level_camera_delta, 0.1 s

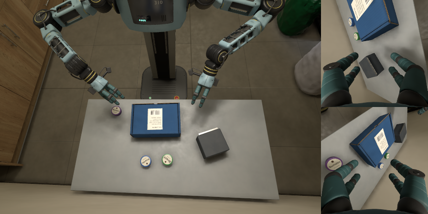R -267 771 353, 58 71 -40, 58 -71 -40, 70, tips 18 -43 131, 19 43 131, -19 42 131, -19 -43 131. L 124 801 349, -29 75 -59, 33 66 68, 69, tips 19 43 131, 19 -43 131, -19 -43 131, -19 43 131. Base. Camera 966, -7 93 37, 100 7 0

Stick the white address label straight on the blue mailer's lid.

done
